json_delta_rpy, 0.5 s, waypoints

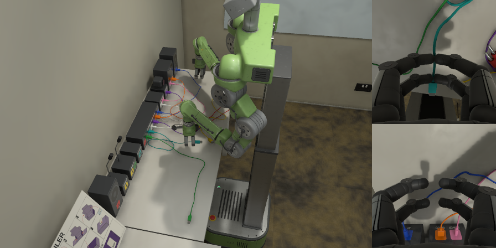R 355 -522 925, 1 0 -100, -1 100 0, 14, tips 19 -15 131, 18 15 131, -18 15 131, -18 -15 131. L 286 86 925, -1 -1 -100, 23 -97 0, 0, tips 19 7 132, 18 -7 132, -18 -9 131, -18 7 131. Base. Camera -31 1261 2249, 20 -69 -70, -97 -24 -4

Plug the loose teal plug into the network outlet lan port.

{"right": {"position": {"x": 0.3, "y": 0.1, "z": -0.1}, "grip": 0.12, "thumb": {"thumb_x": 0.0, "thumb_y": 0.1, "thumb_z": -0.7}, "index": {"index_x": 0.0, "index_y": 0.0, "index_z": -0.3}, "middle": {"middle_x": 0.0, "middle_y": 0.3, "middle_z": -0.5}, "ring": {"ring_x": 0.0, "ring_y": -0.5, "ring_z": -0.2}}, "left": {"position": {"x": 71.2, "y": 44.2, "z": -0.7}, "rotation": {"roll": 0.2, "pitch": 1.0, "yaw": 54.7}, "thumb": {"thumb_x": -0.1, "thumb_y": -4.7, "thumb_z": -3.0}, "index": {"index_x": 0.0, "index_y": 8.8, "index_z": -5.1}, "middle": {"middle_x": 0.0, "middle_y": 5.4, "middle_z": -2.8}, "ring": {"ring_x": 0.0, "ring_y": -5.6, "ring_z": -3.0}}}
